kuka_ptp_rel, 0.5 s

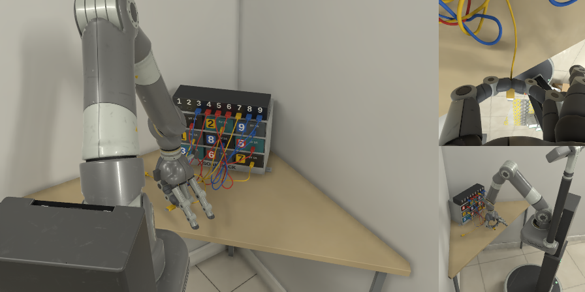R joints -16 39 -15 121 5 32 111, 475 0 72, -11 -6 -99, -62 -78 11, 0, tips 0 -13 158, 30 114 166, 0 7 160, -30 114 165. Torso joints 813. Base. Camera -419 -239 955, 80 10 -59, 12 -99 -1

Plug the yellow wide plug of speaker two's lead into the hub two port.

PTP_REL {A1 -13.92, A2 -6.93, A3 -4.83, A4 2.00, A5 -25.44, A6 2.79, A7 -10.97}
GRIP(0.4)
SET_index({index_x 0.0, index_y 5.7, index_z -4.7})
SET_ring({ring_x 0.0, ring_y 2.4, ring_z -1.6})
